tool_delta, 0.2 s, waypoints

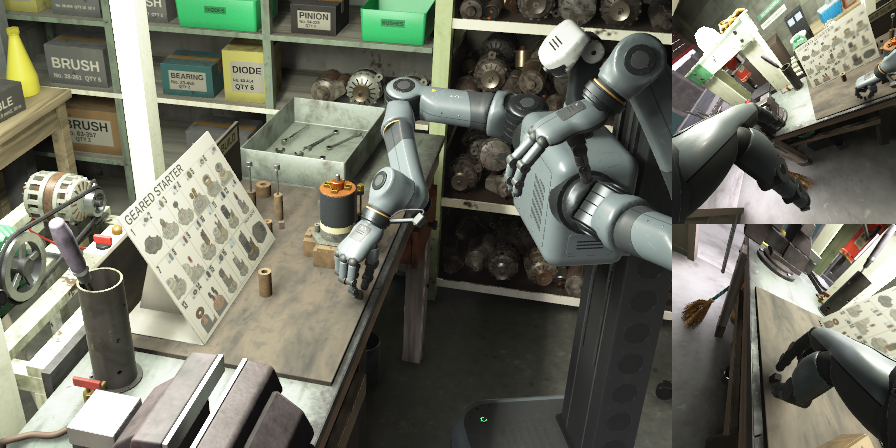R 41 1008 1504, -2 100 -4, -74 -4 -67, 8, tips 17 29 124, 25 63 125, 6 44 75, -13 40 67. L 328 599 1193, 0 100 -1, 100 0 8, 96, tips 17 13 122, 29 -106 123, 6 -107 125, -18 -107 121. Base. Camera 1848, 0 49 87, 100 1 0

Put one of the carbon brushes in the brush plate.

R500500504500500500501t500500500i500500500m500501499r500499500 L500500500 B500500500
